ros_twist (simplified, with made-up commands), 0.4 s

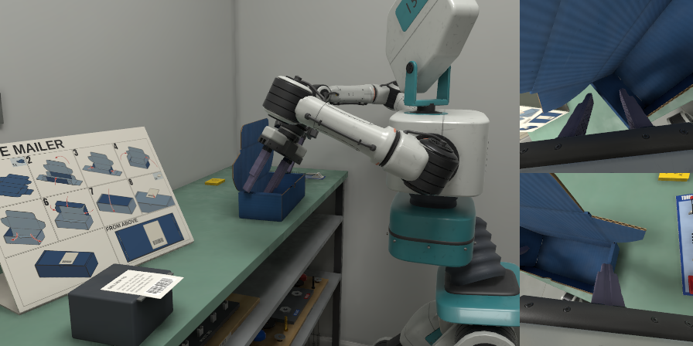R 486 -213 949, 30 32 -90, 16 -95 -29, 0. L 483 66 938, 41 31 -86, -51 -70 -50, 55. Base. Camera 20 1237 1249, 35 -91 -20, -93 -36 -1

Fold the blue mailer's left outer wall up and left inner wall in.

right_twist: {linear: {x: 0.000, y: 0.000, z: 0.000}, angular: {x: 0.00, y: 0.00, z: 0.00}}
right_gripper: {position: 0.000}
left_twist: {linear: {x: 0.002, y: -0.028, z: 0.001}, angular: {x: 0.55, y: 0.19, z: -0.91}}
left_gripper: {position: 0.054}
cmd_vel: {linear: {x: 0.000, y: 0.000}, angular: {z: 0.000}}
